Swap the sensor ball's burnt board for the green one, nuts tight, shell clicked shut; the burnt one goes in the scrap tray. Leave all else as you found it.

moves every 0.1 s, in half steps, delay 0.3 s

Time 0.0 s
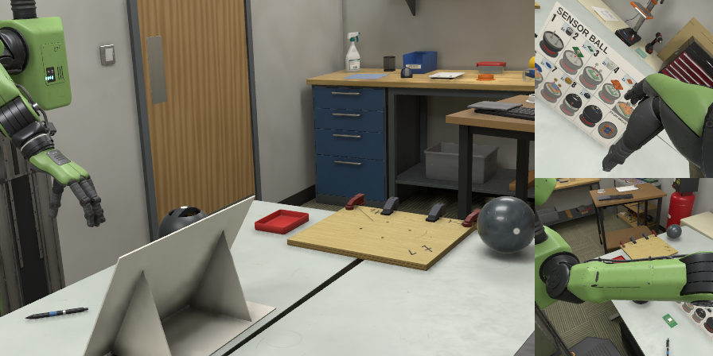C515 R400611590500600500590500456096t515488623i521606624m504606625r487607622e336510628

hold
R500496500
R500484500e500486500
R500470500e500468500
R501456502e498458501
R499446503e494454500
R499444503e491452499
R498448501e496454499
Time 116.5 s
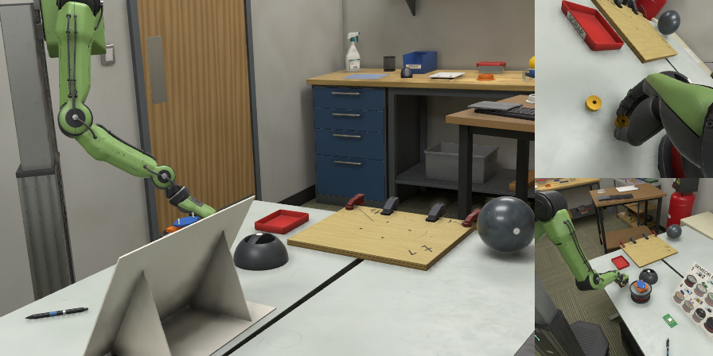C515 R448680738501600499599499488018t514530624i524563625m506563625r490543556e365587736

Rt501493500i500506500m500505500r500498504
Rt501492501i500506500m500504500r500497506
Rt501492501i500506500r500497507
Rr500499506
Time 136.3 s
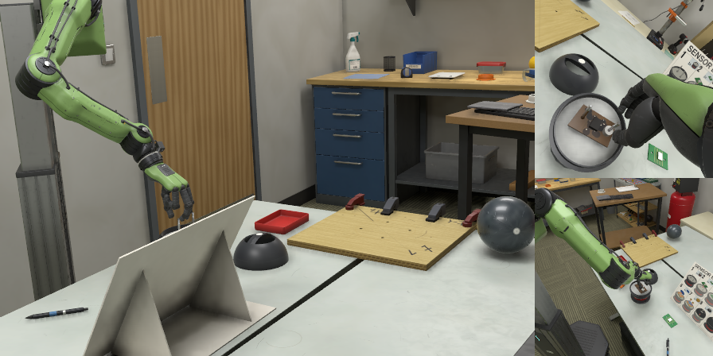C515 R436646693501600500582499443028t515525624i524568625m507569625r490540566e358553694

R502516499
R500504500
hold
Rt500504500i500496500m500495500
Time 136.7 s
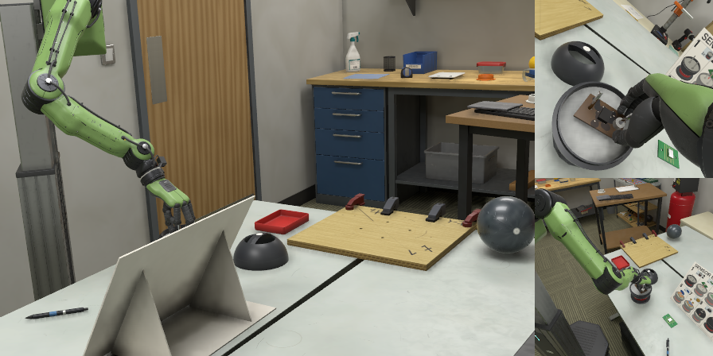C515 R436656694499600500582501443028t515525624i524568625m507569625r490540566e357563701

R500500500t500511500i500489500m500489500
Rt500505499i500498500m499498499
Rt501509498i499496499m499496498r500500497
Rt501509498i499496499m499496499
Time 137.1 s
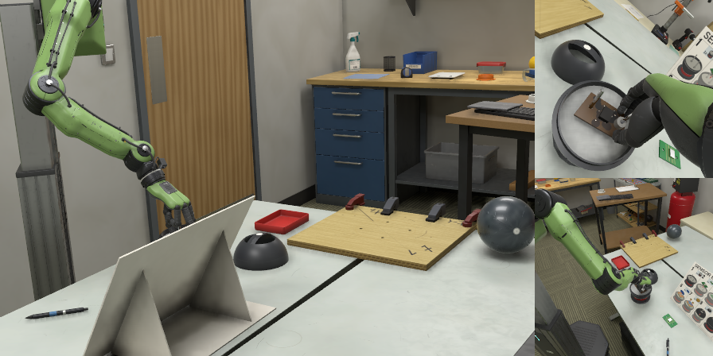C515 R436657694499600500582501443020t515529624i524564625m507564626r490540566e357563702

Rm500495499r500500497
Rr500500497
Rm500498499
Rt501508498r500500497
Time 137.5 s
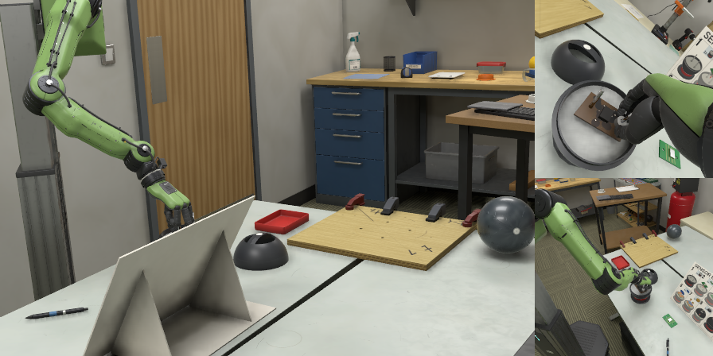C515 R436657694499600500582501443011t515534624i523561625m506560624r490540563e357563702

R500496500r500501497
R500482500
R500466500r500501497
R500454500499500498500
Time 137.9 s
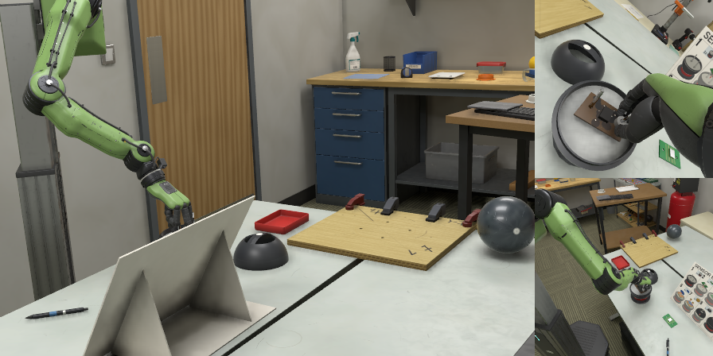C515 R436657694499600500582501443011t515534624i523561625m506559624r490540560e357563702

R500446500499500498500
R500442500499500498500i500496499r500501499
R497446497
R482470479501500502500
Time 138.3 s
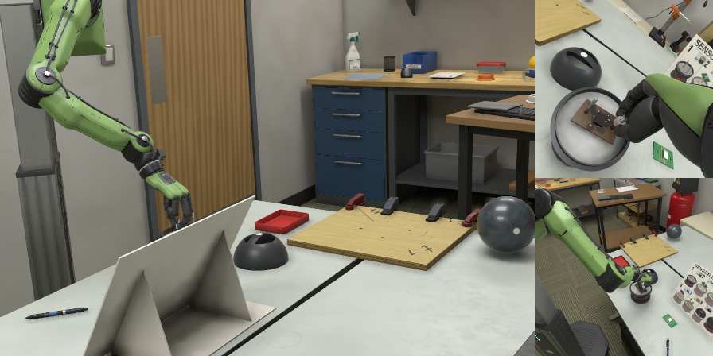C515 R436649694500600500582500443011t515534624i523561625m506559624r490542557e357558697

R464500458502498506500
R452532443502498506500
R451556439504498505500
R459580449503500501500
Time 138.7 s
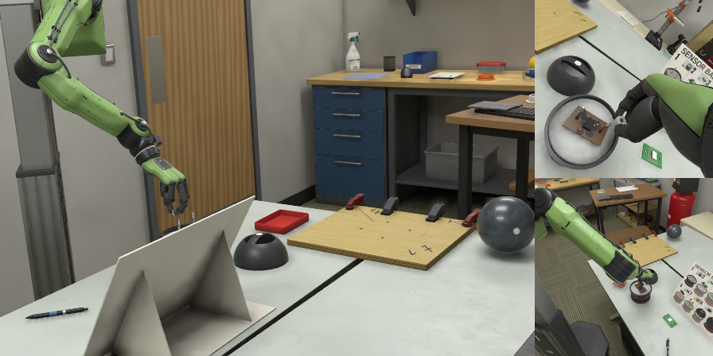C515 R434641691500600500582500443010t515535624i524561626m506559624r490543556e360544688

R471594466499500498500
R481602477
R487600481
R492584488499498498500i499495498m500498500r500501500
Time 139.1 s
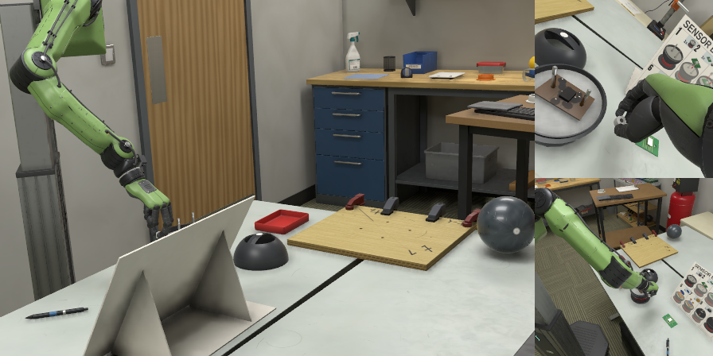C515 R424654679498600502583503444010t515535624i524561626m506559624r490543556e356548691

R495564491499498498500
R498546494
R499534498t501505498i499496499m500499499
R501518497498502501500t500502500i500499500
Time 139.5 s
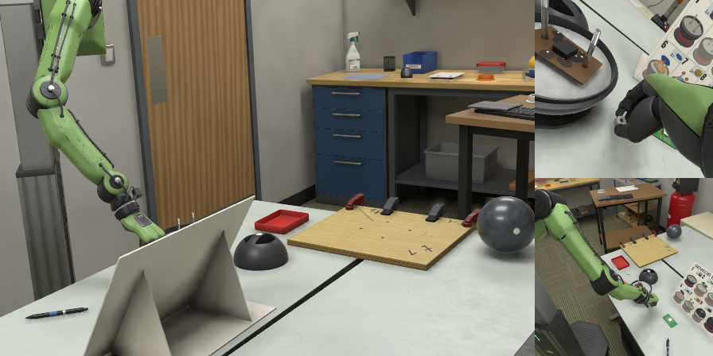C515 R421675676500600501584501445010t515535624i524561625m506559625r490543556e359569708

Rt500499500i500501500m500501500
R499500498500500500500t500498500i500503500m500503500
Rt500497500i500504500m500504501
Rt500496500i500504500m500505500
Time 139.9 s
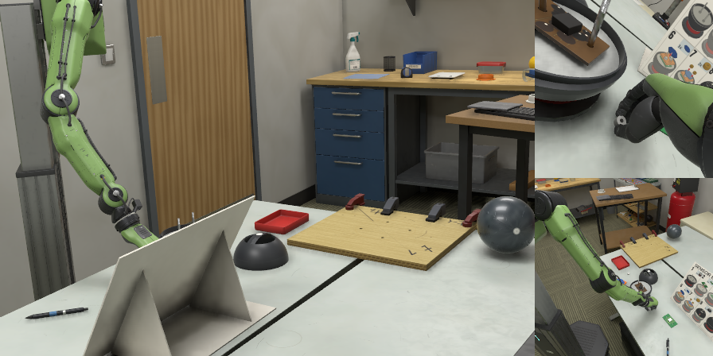C515 R421680675500600500583501445012t515534624i524562625m506559624r490543556e363573711

Rt500492500i500506500m500506500r500498504
Rt500492500i500506500m500504500r500497506
Ri499503500r500497507
Rt500499500r500499506
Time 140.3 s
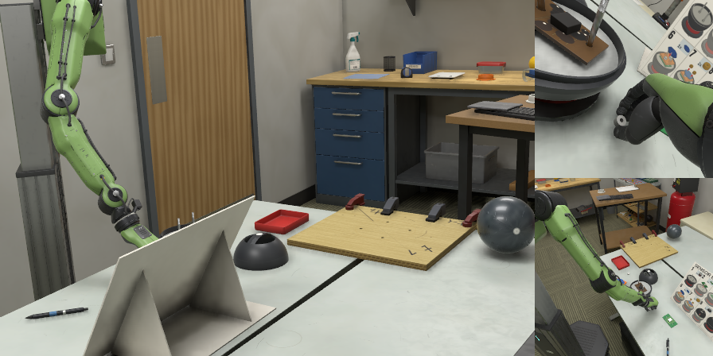C515 R420680675500600500583500445019t515531624i524565625m506564625r490543556e363573711

Ri500499500m500501500
hold
Ri500498500r500500501
Rt500504500m500498500
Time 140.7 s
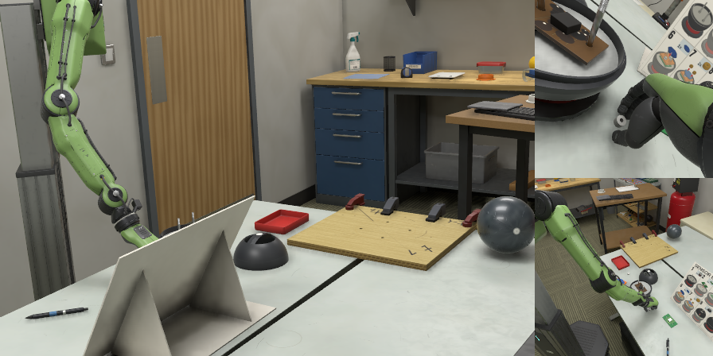C515 R420680675500600500583500445028t515525624i524569625m506568625r490540565e363573711

Rt500508498i499497499m500496499r500500497
Rt500509498i500497499
Rt500497501i500501501m500502501r500500501
R500498500i501502501
R500486500t500494501
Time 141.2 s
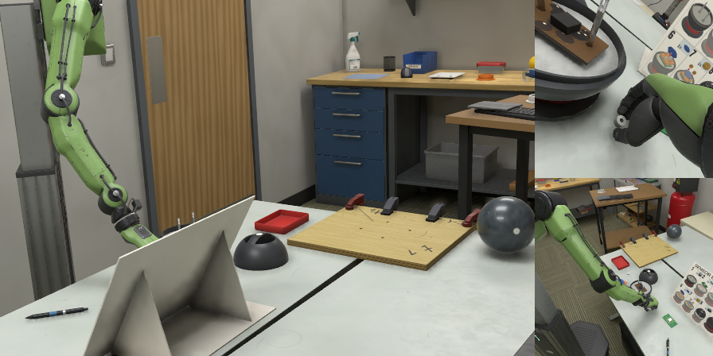C515 R420680675500600500583500445020t515530623i523567625m506565624r490540564e363573711

R503470501
R505444502501500502500
R506420506
R509402514501500502500
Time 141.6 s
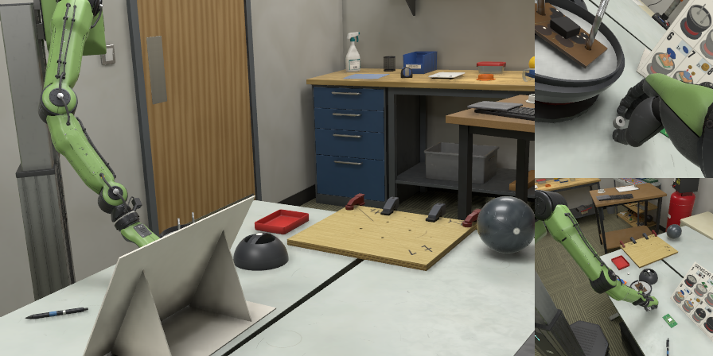C515 R421677675500600501583501445026t515526624i524568626m506568626r490540566e361571709

R515398524501500504500
R529404541
R542418557500502500500
R553438572499502496500
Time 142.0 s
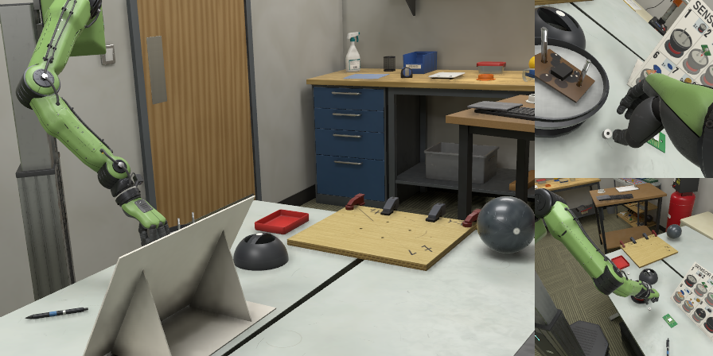C515 R422660677498600501583502445027t515526624i524568625m506568626r490540566e355559699

R558456579498502494500
R553470570498500494500
R543478557498500494500
R525488534
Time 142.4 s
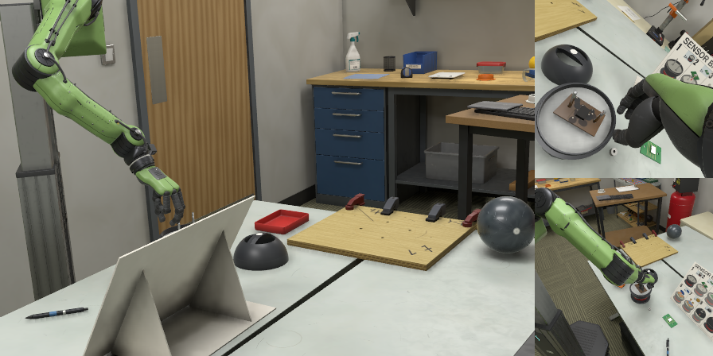C515 R432644689499600500583501444027t515526624i524568625m506568626r490540566e358546689

R508496512
hold
hold
R500500500t500499501i500502501
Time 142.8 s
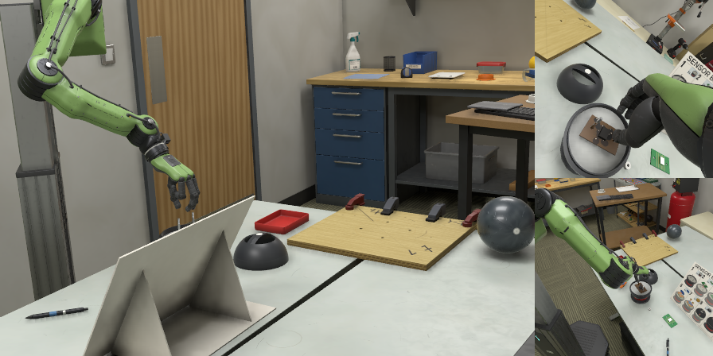C515 R440640699502600499582498443027t515526624i524568625m506568626r490540566e359553693

Rt500491502i500511502m500506501r500499505
Rt500480502i499522502m500516502r499502526
Rt500469500i498531499m499530501r498528551
Rt501474498i497523497m498526500r498556549
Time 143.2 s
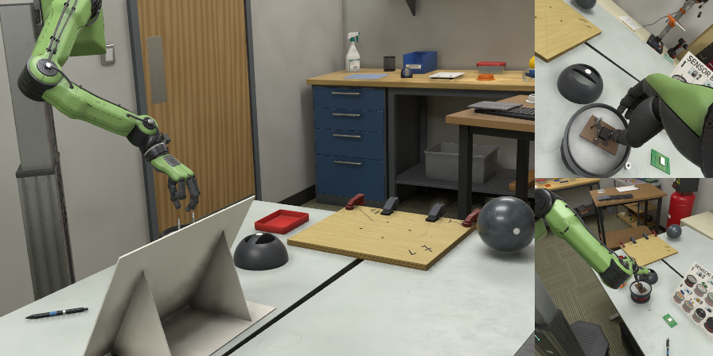C515 R440641699502600499582497443028t515525625i524570626m506568626r490540566e359553693

Rt500483497i498513497r499556527
Rt500492498i499506498m499511498r500535505
Rr500514499
Rr500510498
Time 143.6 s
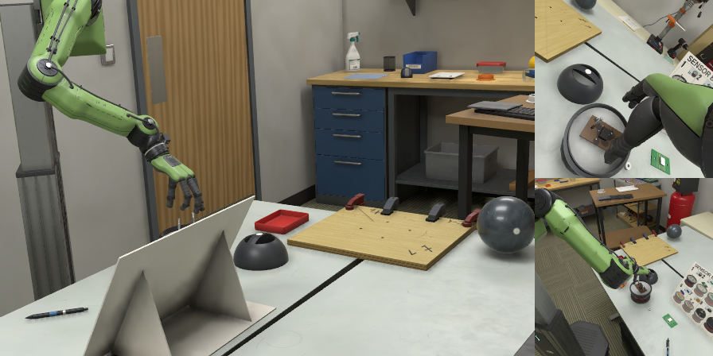C515 R440641699502600499582497443090t515494625i522600626m505598627r488578623e359553693

R500506500t500510501i500492501m500492500r499494499
R500516500i500488501m500489500r500491499
R501524502501500502500t500514501m500489500r500489500
R503526501t500511500i500495498m500489500r500489500
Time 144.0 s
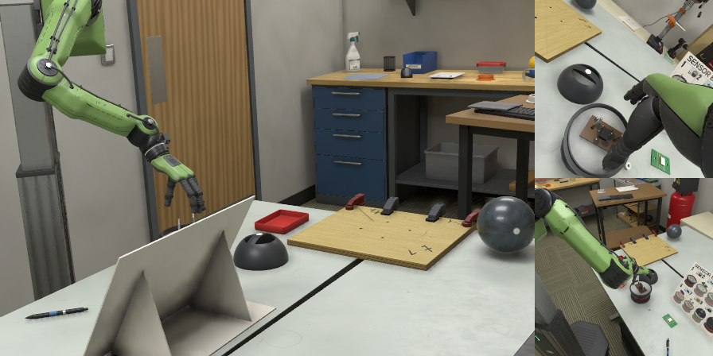C515 R440641699502600499582497443096t515489623i521604625m504606626r488603622e359553693

R503524501t500510500i500494499m500488500r500495500
R501524502501500502500t500504500i500492500m500495500r500496500
R500526500t500503500i500495500m500495500r500497500
R502526499t500499500i500501500m500499500
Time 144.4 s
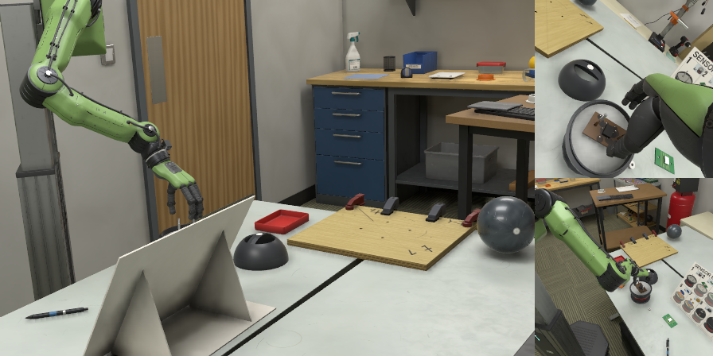C515 R440646699501600499582499443070t515505625i521591626m504590626r488588622e358558697

R503524501501500502500t500504500i500499500m500498500
R501524502t500502500
R500526500m500498500
R502526499502500499500m500499500
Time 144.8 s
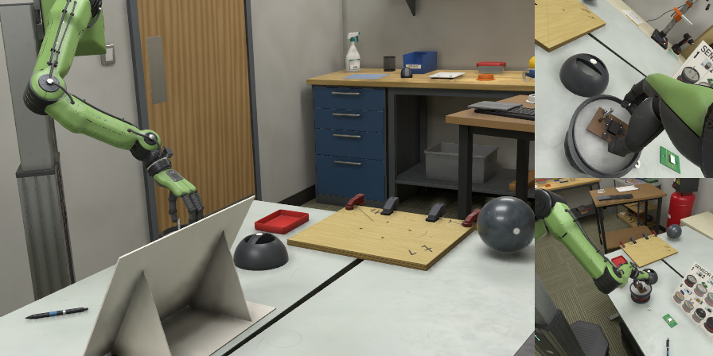C515 R440651700500600500582500443061t515508625i521586626m504584626r488585622e358563701

R502524499502500499500
R500522500
R501516502501500502500
hold
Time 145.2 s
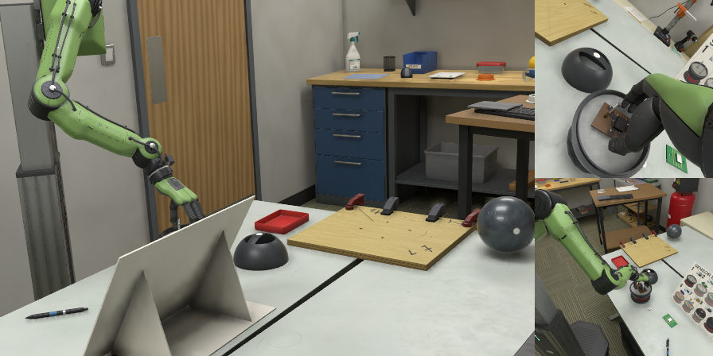C515 R440657700500600501582501443058t515511625i521584626m504583626r488584622e358567705

Rm500501500
Rt500503500i500497500m500496500r500496500
Rt500504500i500496500m500495500r500495500
R498502501t500504500i500495500m500495500r500495500
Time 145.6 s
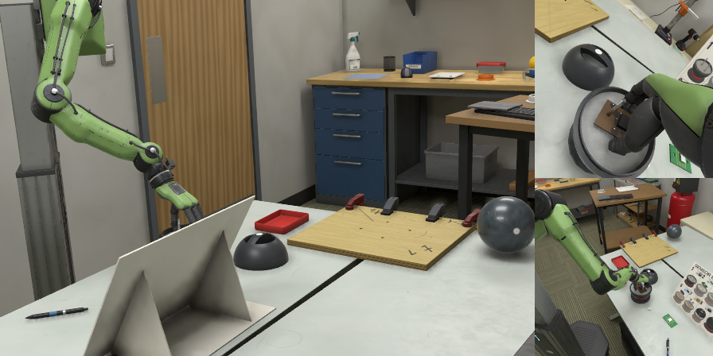C515 R440659700499600501582501443057t515511625i521584626m504583625r488584622e359569707

Rt500504500m500496500r500495500
Rt500504500i500495500m500497500
Rt500499500i500495500m500499500
Rt500503500i500499500r500496500
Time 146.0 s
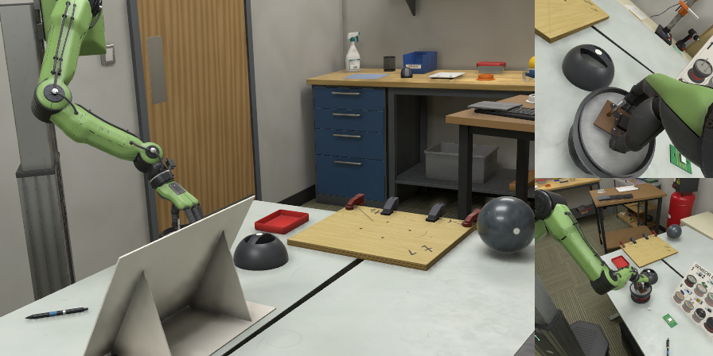C515 R441659700499600501582501443050t515514625i521581626m504578625r488579622e359569707

Rt500508499i500498500m500498500
Rt500510498i500497499m500497499r500498500
Rt500511498i500495499m500495499r500498499
hold
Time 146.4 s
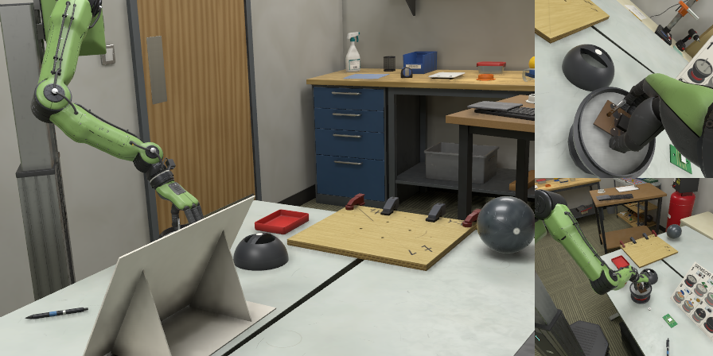C515 R441659700499600501582501443048t516515625i521578626m504577625r488576622e359569707

R498502501
Rr500498500
R498500501
R498484501500500500500
R498464501499500498500
R498448501497500499500
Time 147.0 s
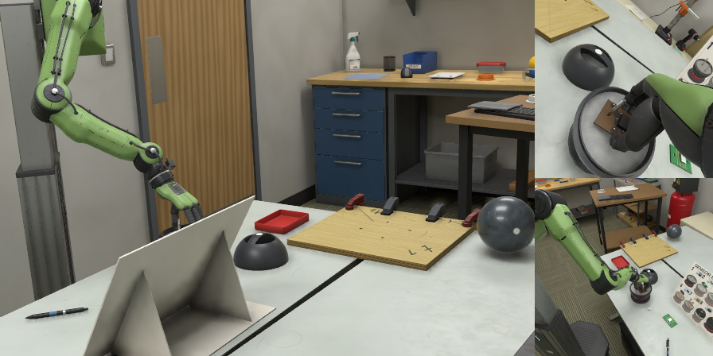C515 R441659700499600501583501444046t516516624i521578625m504577625r487576622e359569707

R498442501497500499500
R499438503499502496500
R502442506499500496500
R517460524497494497500
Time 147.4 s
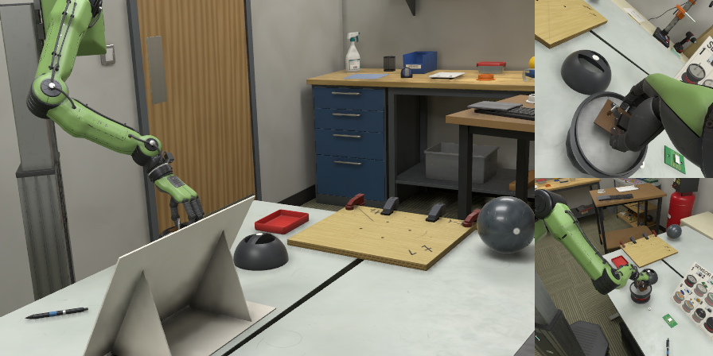C515 R440653700500600500583500444046t516516624i521578625m504577625r487576622e358564703

R532482544497490499500
R548500564497486499500
R558512575498482501500
R562518578498482501500
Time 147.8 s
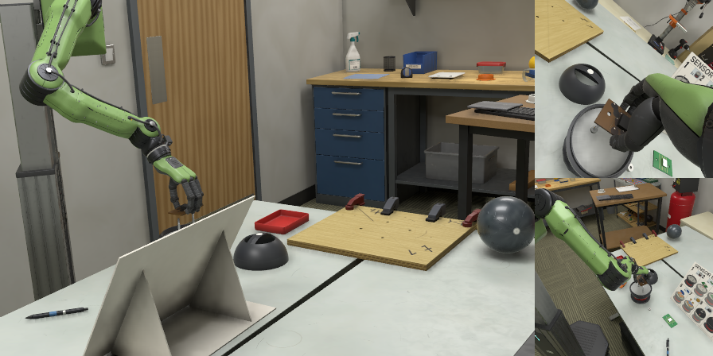C515 R442641701502600498583497445046t516516624i521578625m504577625r487575622e359556696

R563516577498480501500
R563516575499480503500
R561516576501482502500
R562516578503482501500
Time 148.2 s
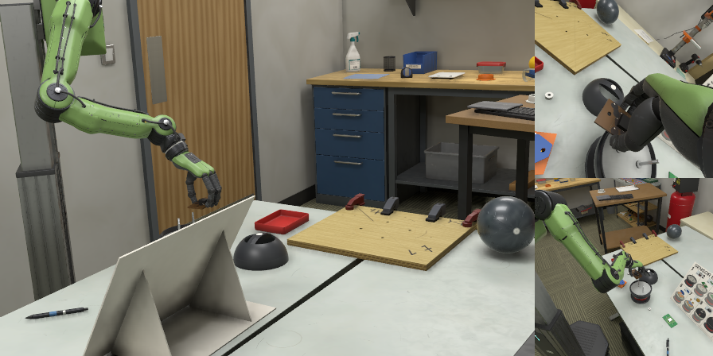C515 R453643716503600497589496455046t516516624i521578625m504577625r487575622e362571709

R562516578503480501500t499509499m500495499
R563516577501480502500
R562518578501482502500
R561516576503482501500
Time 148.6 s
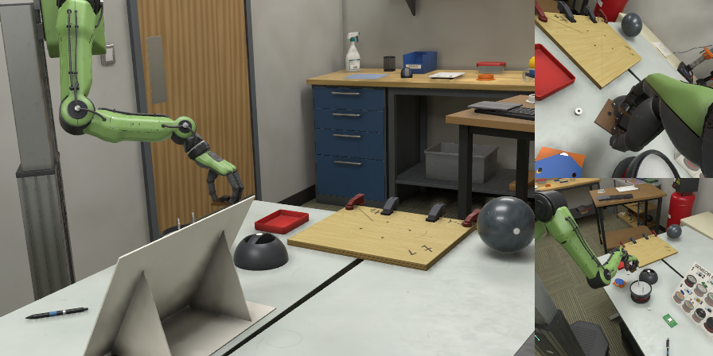C515 R467647732502600497595498468046t516516624i521578625m504577625r487575622e372582725

R561516576502482499500
R561516576502482499500
R562516578500480500500
R562516578500480500500
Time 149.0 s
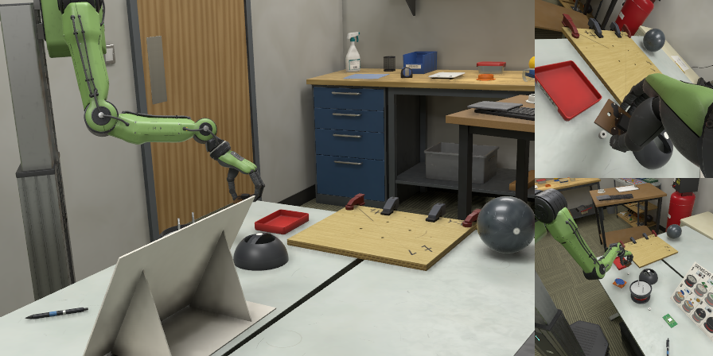C515 R480651749500600498598499481046t516516624i521577625m504577625r487575622e384587741

R560516574500482500500
R550514563500486500500
R539508550500490500500
R521504529500494500500
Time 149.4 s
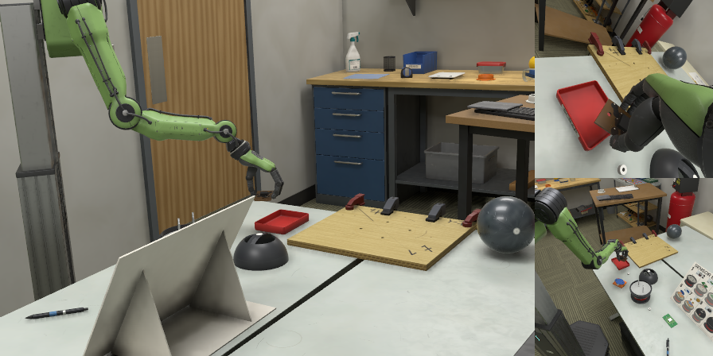C515 R493654765500600498600500496046t515516624i521577625m504577625r487575622e399586755

hold
hold
hold
R500504500
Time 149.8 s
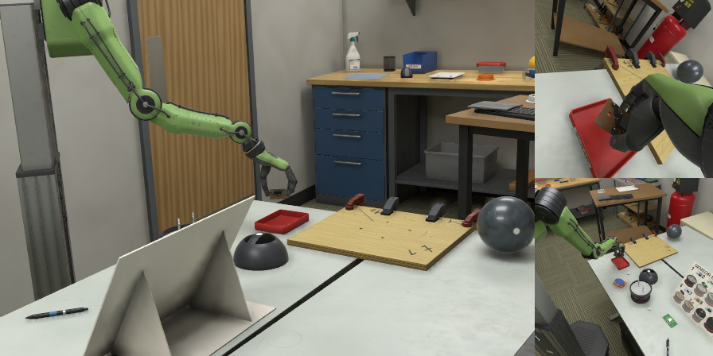C515 R502656776500600499600500504046t515516624i521577625m504577625r487575622e410582763

R500518500e500518500
R500536500e500536500
R500548500500500500500e500544500
R502548499e503542501
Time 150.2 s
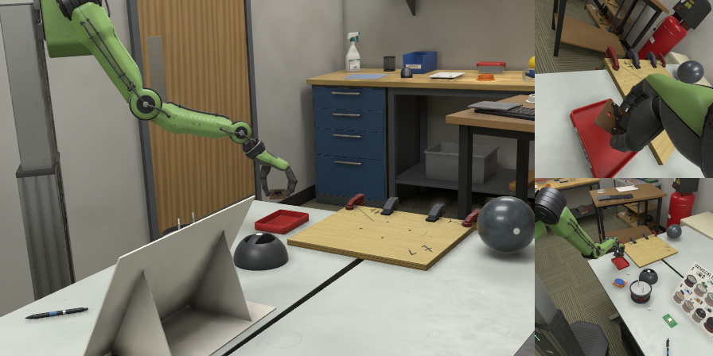C515 R502657776500600499600500504046t515516624i521577625m504577625r487575622e410582763

R500540500e500542500
R501528502e495540498
hold
hold
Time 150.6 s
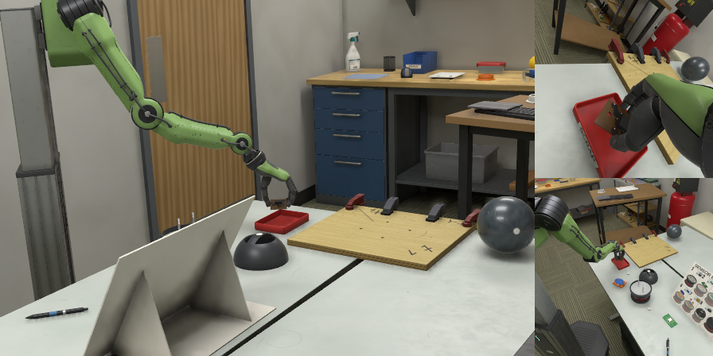C515 R502666776500600499600500504046t515516624i521577625m504577625r487575622e411590763

hold
hold
R500500500
R500504500
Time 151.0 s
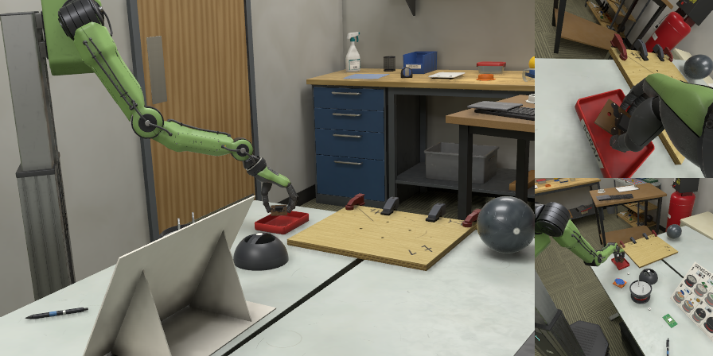C515 R502669776500600499600500504046t515516624i521577625m504577625r487575622e410595763

R501518497
R502530495
R503532497
R502528499
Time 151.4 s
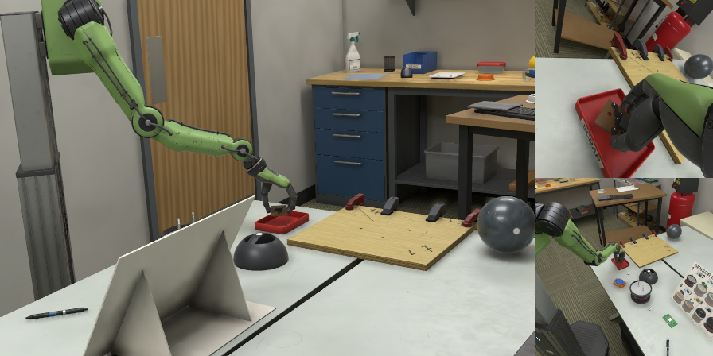C515 R502670776500600499600500504046t515516624i521577625m504577625r487575622e410595763

R500524500
R497522499t499506499i500497500m500497499
Rt500501500i500499500m500499500r500499500
R500504500t500499500i500501500m500501500r500501500
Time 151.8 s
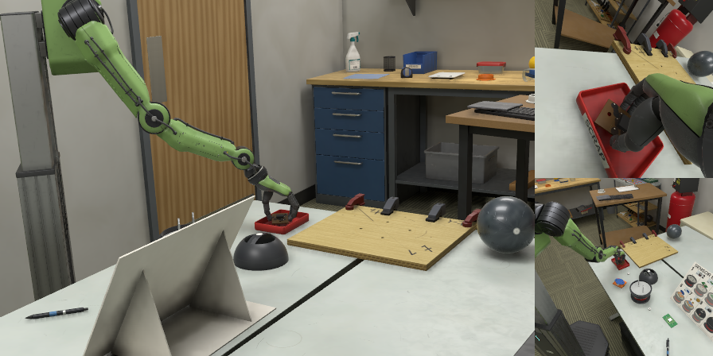C515 R502677775500600499600500505046t515516624i521577625m504577625r487575622e415592764

Rt500498500i500503500m500503500r500503500
Rt500497500i500504500m500504500r500505500
Rt500496500i500504500m500504500
Ri500504500m500504500
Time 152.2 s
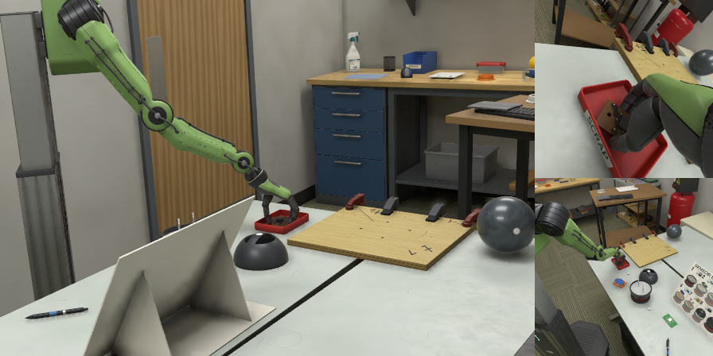C515 R502679775500600499600500505048t515515624i521578625m504577625r487576622e417591765

Rt500496500
hold
hold
hold
hold
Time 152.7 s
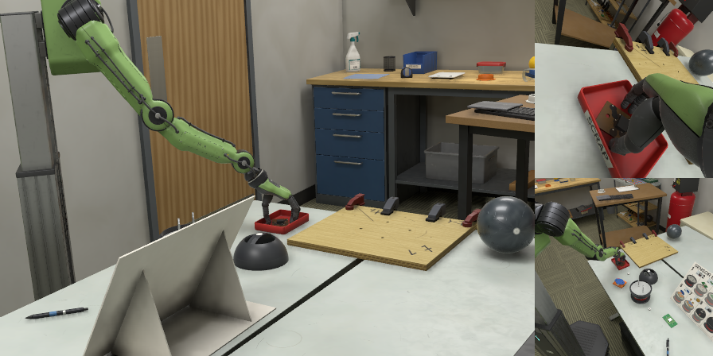C515 R503679775500600499600500505057t515511624i521583625m504582625r487580622e417591765

R500476500
R495452498t500505500i500496500m500497500r500496500
R478442485498504501500t500513500i500488500m500488500r500495500
R456446471498506501500t500513500i500488500r500495500
R439450460497508499500t500502500i500499500m501500500r500497500
R428452453497508499500t500506499i500497499m500500499r500495500
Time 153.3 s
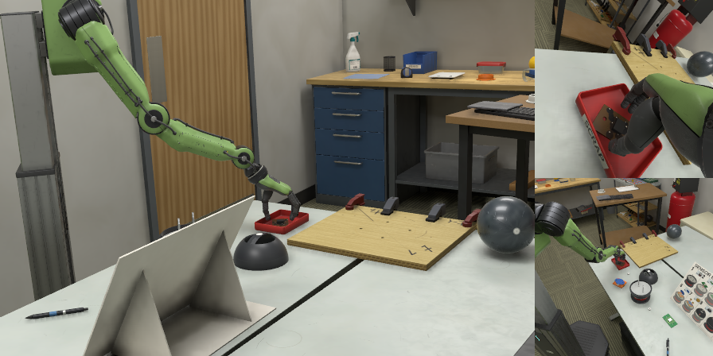C515 R502674775500600499600500504057t515511624i521583625m504582625r487579622e413594763

R422454449497510499500t500499500i500499500m500499500
R422454447497510499500t500503500i500496500m500496500
R422454449497510499500t500505499i500496500m500496500
R422454449497510497500t500502500i500498500m500498500
